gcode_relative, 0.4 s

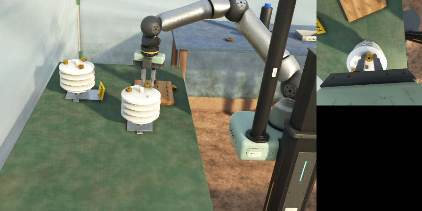R 83 566 165, 0 0 -100, -25 -97 0, 22. Base. Camera -1235 608 774, 88 -6 -47, -3 -100 6

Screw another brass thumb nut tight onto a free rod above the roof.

G91 G1 X-0.1 Y0.3 Z-1.3 A0.0 B0.0 C-35.1 S0.4
